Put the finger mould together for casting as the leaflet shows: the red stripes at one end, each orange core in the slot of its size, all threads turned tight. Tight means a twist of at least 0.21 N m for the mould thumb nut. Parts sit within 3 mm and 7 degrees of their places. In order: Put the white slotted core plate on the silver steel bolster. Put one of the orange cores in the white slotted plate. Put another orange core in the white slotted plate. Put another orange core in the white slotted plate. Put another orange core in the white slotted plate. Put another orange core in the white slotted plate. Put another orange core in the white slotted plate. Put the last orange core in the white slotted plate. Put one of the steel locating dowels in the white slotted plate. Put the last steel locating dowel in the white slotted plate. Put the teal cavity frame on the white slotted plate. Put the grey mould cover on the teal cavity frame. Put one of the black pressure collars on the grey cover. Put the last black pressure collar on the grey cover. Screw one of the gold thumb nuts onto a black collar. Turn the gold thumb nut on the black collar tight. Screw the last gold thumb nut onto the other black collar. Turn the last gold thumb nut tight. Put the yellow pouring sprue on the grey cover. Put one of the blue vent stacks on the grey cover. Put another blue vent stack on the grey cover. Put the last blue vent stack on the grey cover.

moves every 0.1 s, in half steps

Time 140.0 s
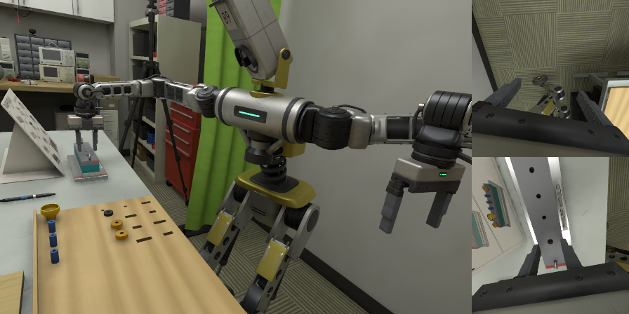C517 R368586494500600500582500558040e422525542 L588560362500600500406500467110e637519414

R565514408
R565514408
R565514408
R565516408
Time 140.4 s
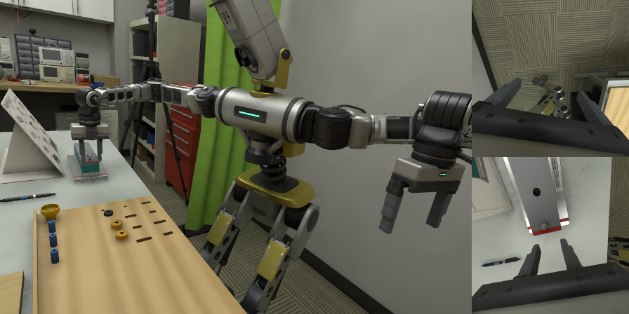C517 R382589474500600500582500558040e418529537 L588560362500600500406500467110e637519414

R565516408e470526454
R565514408
R565512408
R566516410
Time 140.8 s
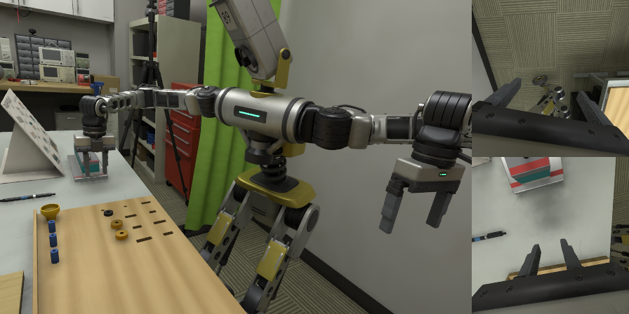C517 R396592455500600500582500558040e412535525 L588560362500600500406500467110e637519414

R565516408
R565516408
R564516411
R561516416
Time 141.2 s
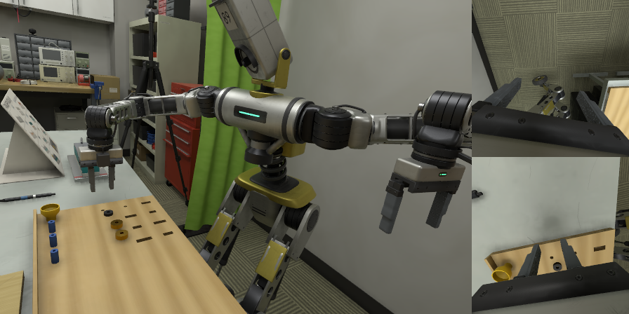C517 R409596435500600500582500557040e407543508 L588560362500600500406500467110e637519414

R556516421
R548518434
R532520453e502512449
R517516474
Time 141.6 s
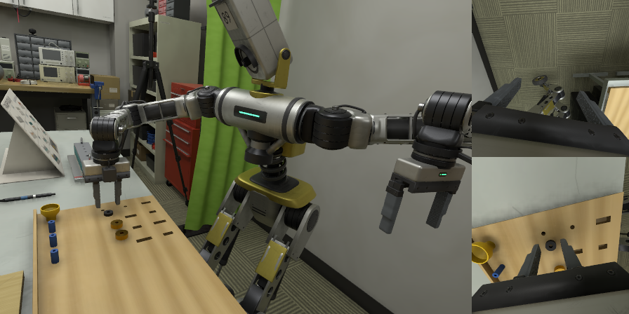C517 R419600422500600500582500558040e407548493 L588561362500600500406500467110e637519414

R507506490
hold
hold
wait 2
R498508501
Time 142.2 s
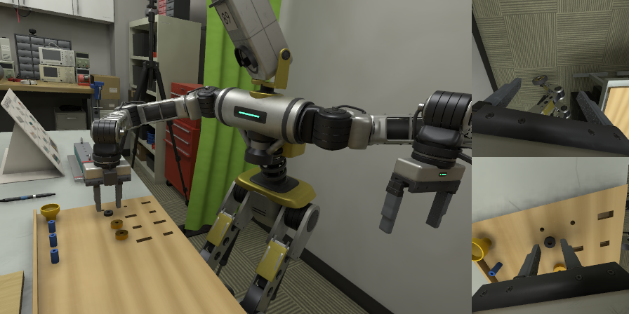C517 R420600420500600500582500558040e407548491 L588560362500600500406500467110e637519414

R499516502
R499518502502500499500
R500516500
R501512498
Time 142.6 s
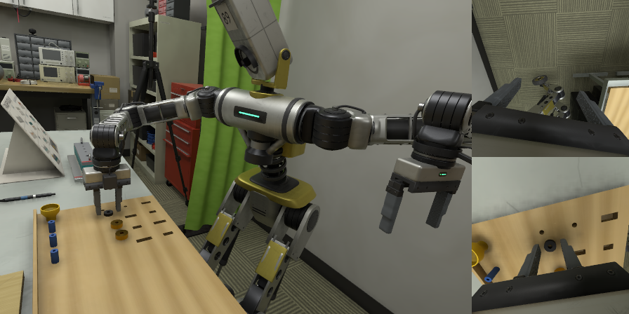C517 R420604420500600501582500558040e408550491 L588560362500600500406500467110e637519414

R500508500
hold
hold
R500500500500500500472
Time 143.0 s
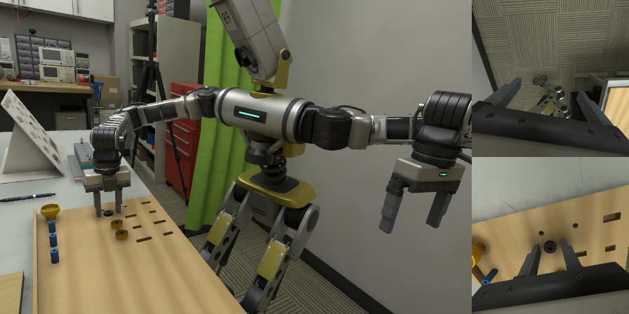C517 R420605420500600500582500558040e408550491 L588560362500600500406500467110e637519414

hold
hold
hold
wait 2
R494488508
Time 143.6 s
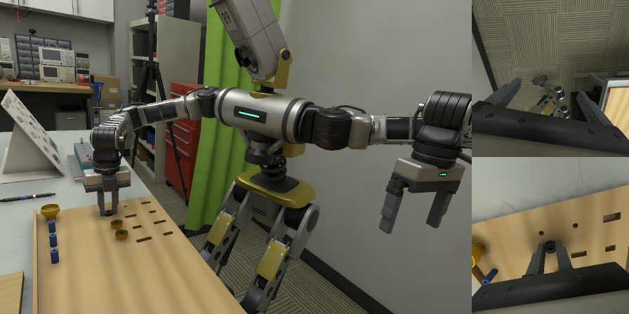C517 R420605420500600500582500558021e408550491 L588560362500600500406500467110e637519414

R487474518
R470466542
R456468563
R443468577
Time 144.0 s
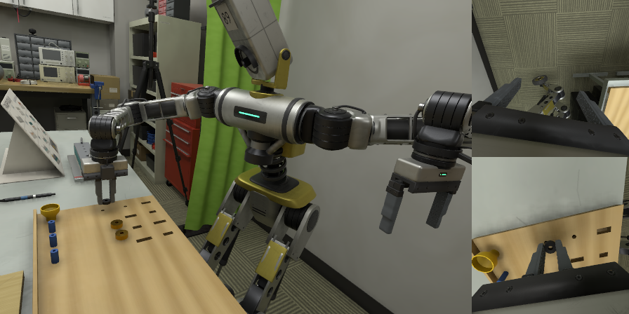C517 R414599429500600500582500557021e407546500 L588560362500600500406500467110e637519414

R440470582
R441472584
R442474586
R439474584
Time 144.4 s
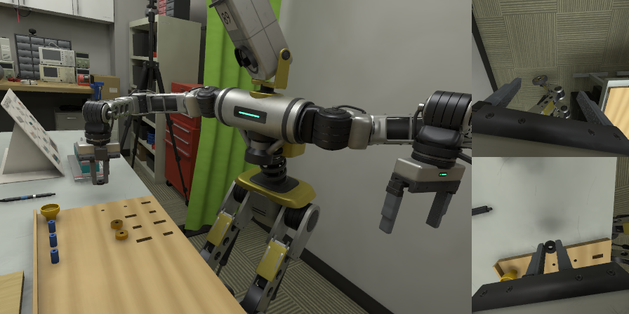C517 R402592446500600500582500558021e409539518 L588560362500600500406500467110e637519414

R439474584
R441472584
R441472584
R441474584
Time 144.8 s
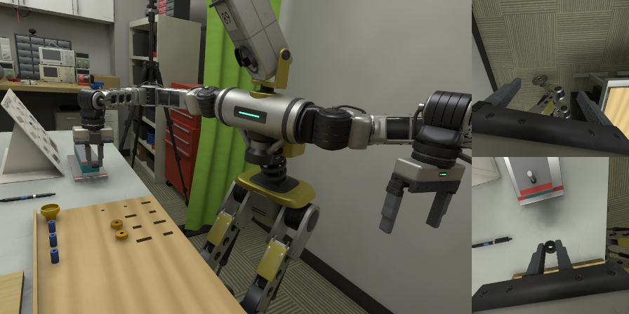C517 R389586465500600500582500558021e415532532 L588560362500600500406500467110e637519414

R440476582
R445480576
R450484571
R461494553
